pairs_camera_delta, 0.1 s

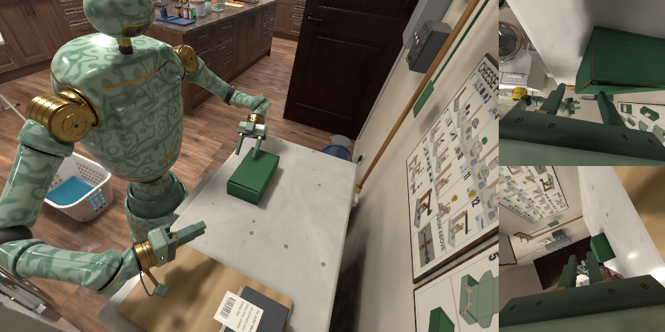R -128 162 586, 78 -28 55, -26 66 71, 19. L -13 -49 880, -28 94 -20, 92 21 -32, 60. Base. Camera 656, 7 -71 -70

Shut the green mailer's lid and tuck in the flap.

R: position x=-21 y=+38 z=-47 rotation rx=-2.3 ry=+3.6 rz=-1.1 | L: position x=+2 y=-3 z=-5 rotation rx=+0.7 ry=-0.1 rz=+0.2 grip=-23 | base forward=+0 left=+0 turn_left=+0.0
